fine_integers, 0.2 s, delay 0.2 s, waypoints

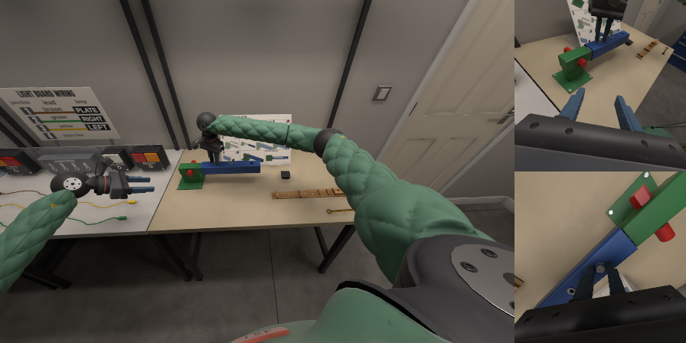R 855 -99 140, 1 1 -100, 78 63 1, 23. L 751 183 181, 23 -82 -52, -96 -26 0, 55. Camera 142 -31 677, 69 -29 -66, -39 -92 0
85457,-9885,14033,13499,28323,185,2306,75078,18254,18102,18469,-14093,10332,5478

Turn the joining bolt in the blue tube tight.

85423,-9852,14132,110,31271,158,2306,75136,18320,18038,18457,-14089,10325,5478
